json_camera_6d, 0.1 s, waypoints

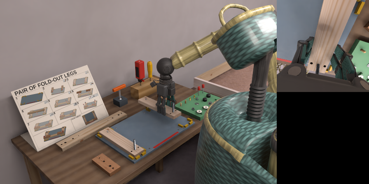R 141 84 1535, 5 89 46, 73 -34 59, 57. Camera 862, -5 -89 -46
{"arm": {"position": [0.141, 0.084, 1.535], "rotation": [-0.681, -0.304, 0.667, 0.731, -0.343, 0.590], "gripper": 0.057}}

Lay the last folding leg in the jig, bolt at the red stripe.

{"arm": {"position": [0.169, 0.096, 1.537], "rotation": [-0.682, -0.309, 0.663, 0.730, -0.354, 0.585], "gripper": 0.040}}
